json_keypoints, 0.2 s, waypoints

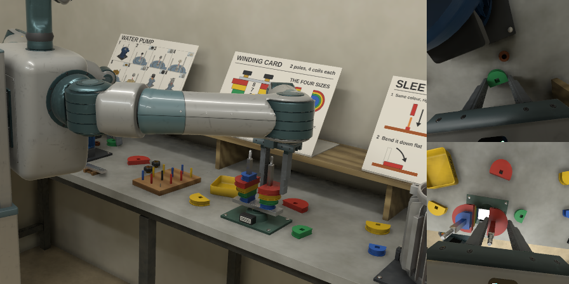R 597 -286 117, 0 0 -100, 26 -96 0, 53. L 573 606 18, 15 1 -99, -6 100 0, 57. Base. Camera -483 -1404 707, 58 76 -29, 80 -60 5
{"right": {"points": [597.6, -285.8, 236.9, 587.4, -250.7, 116.9, 606.7, -321.1, 116.9]}, "left": {"points": [555.0, 604.8, 136.1, 571.0, 644.8, 17.6, 575.6, 567.5, 17.4]}, "base": [0.0, 0.0, 0.000]}

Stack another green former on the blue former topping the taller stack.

{"right": {"points": [597.3, -285.9, 234.9, 586.2, -244.8, 114.9, 608.0, -327.0, 114.9]}, "left": {"points": [555.0, 605.3, 135.1, 571.2, 640.0, 16.5, 575.2, 572.7, 16.5]}, "base": [0.4, 0.6, -0.001]}
